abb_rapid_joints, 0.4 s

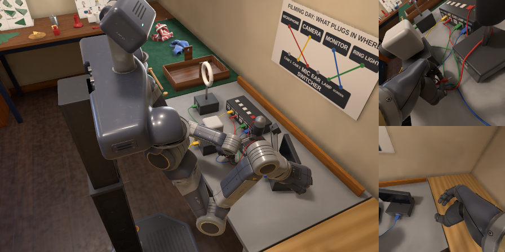R joints 43 32 -10 123 25 -111 30, 443 -330 317, 24 35 -90, 82 -57 0, 29, tips 15 25 124, 23 69 126, 6 69 125, -10 40 66, -21 39 60. L joints -20 28 -35 69 -15 -108 136, 448 32 32, 20 -9 -98, -8 -99 8, 0, tips 17 -35 106, 19 -56 108, 6 -45 63, -10 -43 56, -22 -41 51. Torso joints 686. Base. Camera -36 -707 1011, 26 70 -67, 93 -36 -1
T_ROB_R: MoveAbsJ [42.5,31.9,-10.3,123.0,25.2,-111.0,30.2], vmax, fine, tool0;
T_ROB_R: g_MoveTo 29.1;
T_ROB_R: Set_thumb [14.7,24.6,124.2];
T_ROB_R: Set_index [23.3,68.5,125.6];
T_ROB_R: Set_middle [6.0,68.8,125.3];
T_ROB_R: Set_ring [-10.0,40.5,66.3];
T_ROB_R: Set_little [-21.0,39.1,59.9];
T_ROB_L: MoveAbsJ [-19.7,27.6,-35.0,68.6,-15.3,-108.1,136.5], vmax, fine, tool0;
T_ROB_L: g_MoveTo 0.0;
T_ROB_L: Set_thumb [17.0,-35.3,106.4];
T_ROB_L: Set_index [19.3,-55.6,108.4];
T_ROB_L: Set_middle [6.4,-45.1,62.8];
T_ROB_L: Set_ring [-10.4,-42.5,56.0];
T_ROB_L: Set_little [-21.9,-41.4,51.2];
Set_torso [686.1];
Set_base [0.0,0.0,0.0];

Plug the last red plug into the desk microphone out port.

T_ROB_R: MoveAbsJ [42.5,31.9,-10.3,123.1,25.2,-111.1,30.2], vmax, fine, tool0;
T_ROB_R: Set_thumb [14.7,24.7,123.9];
T_ROB_R: Set_little [-20.6,39.1,60.1];
T_ROB_L: MoveAbsJ [-20.9,32.5,-31.2,60.6,-12.5,-107.6,140.6], vmax, fine, tool0;
T_ROB_L: g_MoveTo 0.1;
T_ROB_L: Set_thumb [18.0,-45.3,101.4];
T_ROB_L: Set_index [20.7,-43.7,101.4];
T_ROB_L: Set_middle [6.4,-44.3,63.3];
T_ROB_L: Set_ring [-10.2,-42.2,56.1];
T_ROB_L: Set_little [-21.5,-41.3,51.1];
Set_base [0.0,-0.1,0.0];
